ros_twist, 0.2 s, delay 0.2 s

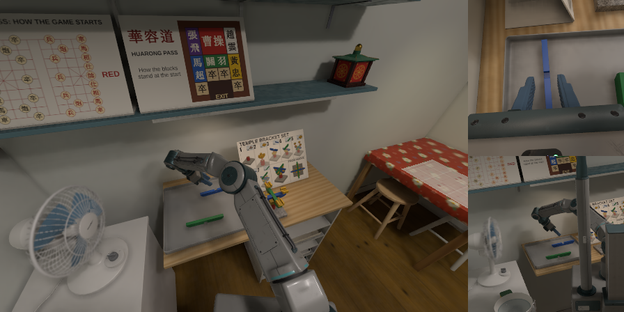R 633 324 106, 25 -56 -79, -92 -40 0, 34. Base. Camera 10 155 746, 80 5 -60, 6 -100 0

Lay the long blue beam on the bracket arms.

twist: {linear: {x: 0.003, y: -0.012, z: -0.124}, angular: {x: -0.01, y: -0.04, z: 0.04}}
gripper: {position: 0.034}
cmd_vel: {linear: {x: 0.000, y: 0.000}, angular: {z: 0.00}}
